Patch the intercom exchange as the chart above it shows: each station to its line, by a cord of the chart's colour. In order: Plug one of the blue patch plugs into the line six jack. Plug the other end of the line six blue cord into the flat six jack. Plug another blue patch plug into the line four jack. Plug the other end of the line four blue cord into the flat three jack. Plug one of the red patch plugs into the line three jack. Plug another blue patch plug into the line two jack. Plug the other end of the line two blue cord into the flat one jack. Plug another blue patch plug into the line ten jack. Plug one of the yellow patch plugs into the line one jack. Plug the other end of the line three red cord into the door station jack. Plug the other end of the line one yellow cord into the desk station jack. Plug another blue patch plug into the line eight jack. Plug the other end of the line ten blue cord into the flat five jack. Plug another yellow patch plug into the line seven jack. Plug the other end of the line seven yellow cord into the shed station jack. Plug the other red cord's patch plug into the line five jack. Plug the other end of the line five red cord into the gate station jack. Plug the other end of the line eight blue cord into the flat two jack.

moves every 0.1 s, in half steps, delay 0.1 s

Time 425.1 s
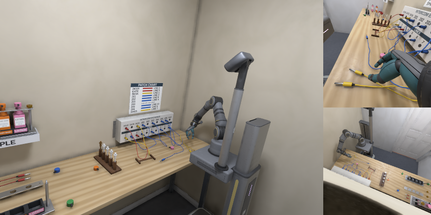C515 R585668629522586454405508470015t513520605i513559605m506537562e618574605

R540562478479448505500
R533560476483462503500
R525552479489478500500
R516542483
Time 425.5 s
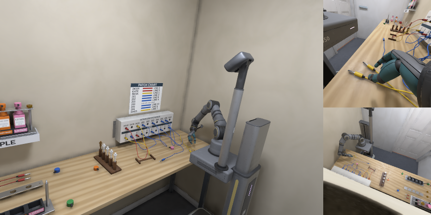C515 R591678626533582452417501444015t513520605i513559605m506537562e616584613

R511526488497496500500
hold
hold
hold
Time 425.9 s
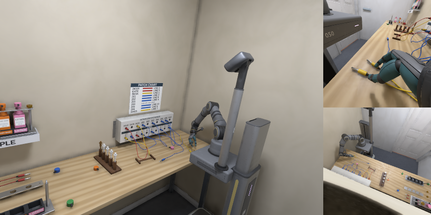C515 R593682624534581452419500442015t513520605i513559605m506537562e615588615

hold
R507510490
R513520477
R522532465
R526538464
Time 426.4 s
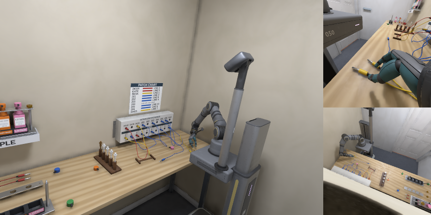C515 R594683622534581452419500442015t513520605i513559605m506537562e616588615

R522540468
R518536475
R511530486
R507522490
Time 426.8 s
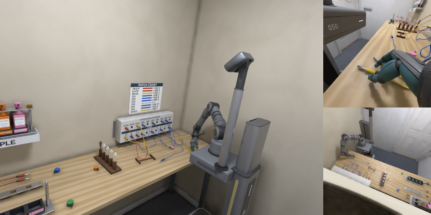C515 R597689617534581452419500442015t513520605i513559605m506537562e617589616

hold
R501506499
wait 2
Rt499505500i500496500
hold
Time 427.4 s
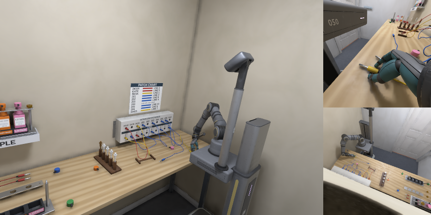C515 R598692616534581452419500442015t514520605i513558605m506537562e617590617

hold
Rt499505500i500495500
Rt499505500
Rt498505500i500495500
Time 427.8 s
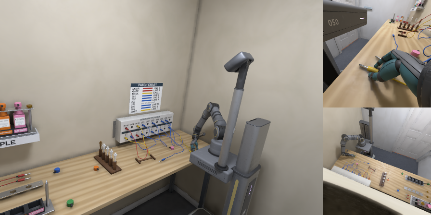C515 R598691616534581452419499442009t514525605i513556606m506537562e617590617

Rt498506500i500494500
Rt498506499i500493499
Rt498507499i500492499
Rt499502499i500494499
